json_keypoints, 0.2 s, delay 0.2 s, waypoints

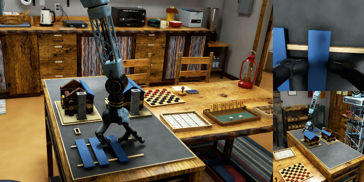R 586 -417 888, 0 0 -100, 100 0 0, 33, tips 0 -30 158, 30 117 164, 0 26 159, -30 120 161. Camera 226 -1469 1564, 37 86 -36, 93 -37 7
{"arm": {"points": [585.8, -416.9, 1008.0, 559.4, -417.4, 888.1, 611.9, -417.2, 888.0], "thumb": [0.0, -30.2, 157.6], "index": [30.3, 116.6, 163.9], "middle": [0.0, 25.6, 159.2], "ring": [-30.3, 120.2, 161.1]}}

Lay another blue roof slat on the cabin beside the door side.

{"arm": {"points": [587.3, -417.1, 1010.0, 567.0, -417.6, 890.3, 604.6, -417.2, 889.8], "thumb": [0.0, -24.2, 155.8], "index": [30.3, 118.2, 162.0], "middle": [0.0, 17.5, 156.4], "ring": [-30.3, 119.5, 161.8]}}
